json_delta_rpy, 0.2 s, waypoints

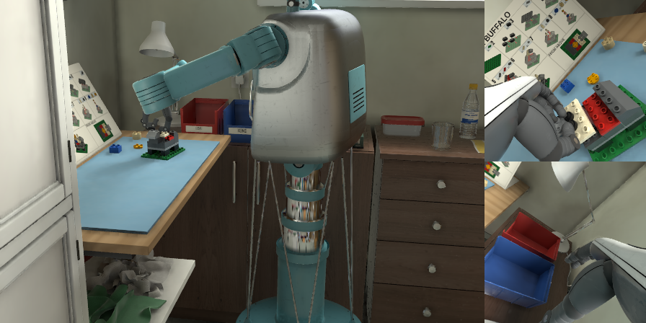R 299 -468 284, 0 0 -100, 100 0 0, 96, tips 15 -12 123, 21 106 124, 4 106 125. L 443 168 89, 1 0 -100, -99 -12 -1, 4, tips 18 -33 105, 18 -61 106, 6 -44 74. Base. Camera -590 1696 557, 41 -86 -29, -90 -43 0

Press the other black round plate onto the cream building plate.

{"right": {"position": {"x": 0.9, "y": 0.4, "z": -0.7}}, "left": {"position": {"x": -2.4, "y": 0.9, "z": -9.0}, "rotation": {"roll": 0.2, "pitch": 0.9, "yaw": -0.6}, "grip": 0.05, "thumb": {"thumb_x": -0.1, "thumb_y": 0.7, "thumb_z": 1.0}, "index": {"index_x": 0.0, "index_y": 0.0, "index_z": 3.0}, "middle": {"middle_x": -0.1, "middle_y": 0.0, "middle_z": 0.2}}, "base": {"forward": 0.0, "left": -0.1, "turn_left": 0.0}}
